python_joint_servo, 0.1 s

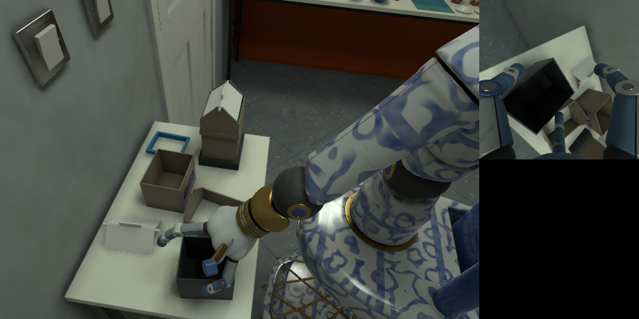R joints 80 -15 118 142 34 -4 52, 411 227 122, 58 18 -80, 63 -72 30, 119, tips 0 -68 147, 59 34 147, -59 34 147. Torso joints 472. Camera 290 451 656, 16 -66 -74, -95 -30 6
arm.servo_j([1.401, -0.255, 2.054, 2.477, 0.587, -0.064, 0.901])
arm.gripper.move(0.119)
arm.move_thumb(0.000, -0.068, 0.147)
arm.move_index(0.059, 0.034, 0.147)
arm.move_middle(-0.059, 0.034, 0.147)
torso.move(0.472)

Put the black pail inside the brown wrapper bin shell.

arm.servo_j([1.402, -0.254, 2.054, 2.477, 0.587, -0.063, 0.900])
arm.gripper.move(0.105)
arm.move_thumb(0.000, -0.052, 0.149)
arm.move_middle(-0.045, 0.026, 0.149)
